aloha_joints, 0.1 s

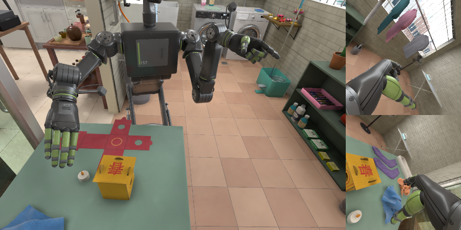R joints 54 42 -24 98 32 -80 0, 620 -345 196, 36 -32 -88, 92 27 27, 96, tips 15 -12 123, 21 106 124, 4 106 125, -13 107 122, -28 104 102. L joints 54 -2 1 129 -24 -98 91, 528 277 409, 97 -24 -4, -23 -97 12, 72, tips 15 12 123, 15 -105 124, 6 -43 74, -10 -40 66, -21 -39 60. Torso joints 333. Base. Camera 1010 -164 619, -73 24 -64, 26 96 6
[0.948, -0.029, 0.025, 2.255, -0.422, -1.717, 1.584, 0.75, 0.015, 0.012, 0.123, 0.015, -0.105, 0.124, 0.006, -0.043, 0.074, -0.010, -0.040, 0.066, -0.021, -0.039, 0.060, 0.945, 0.731, -0.411, 1.713, 0.557, -1.395, 0.001, 1.00, 0.015, -0.012, 0.123, 0.021, 0.106, 0.124, 0.004, 0.106, 0.125, -0.013, 0.107, 0.122, -0.028, 0.104, 0.102, 0.333, 0.000, 0.000, 0.000]

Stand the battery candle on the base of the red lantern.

[0.951, -0.029, 0.024, 2.253, -0.423, -1.719, 1.583, 0.75, 0.015, 0.012, 0.123, 0.016, -0.106, 0.124, 0.006, -0.043, 0.074, -0.010, -0.040, 0.066, -0.021, -0.038, 0.060, 0.898, 0.713, -0.366, 1.671, 0.618, -1.483, -0.042, 1.00, 0.015, -0.012, 0.123, 0.021, 0.106, 0.124, 0.004, 0.106, 0.125, -0.013, 0.107, 0.122, -0.028, 0.104, 0.102, 0.332, 0.000, 0.000, 0.000]
